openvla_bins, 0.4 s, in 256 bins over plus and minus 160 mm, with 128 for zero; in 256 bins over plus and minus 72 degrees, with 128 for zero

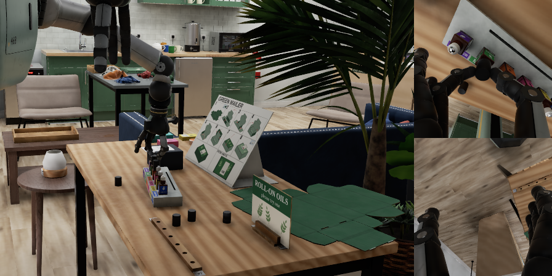R -165 -131 847, -4 97 22, -5 -22 97, 126, tips 0 -75 145, 23 74 147, 0 74 147, -23 74 147. L -180 60 1782, -11 95 31, 68 29 -68, 17, tips 0 18 144, 23 -81 144, 0 -17 146, -23 -78 145. Base. Camera 566, 3 -97 -22

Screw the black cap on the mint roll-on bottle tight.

128 128 128 128 128 128 255 128 128 128 128 128 128 128 128 128 128 128 128 127 128 128 126 184 141 5 128 128 128 128 128 128 128 128 128 128 128 128 128 128 128
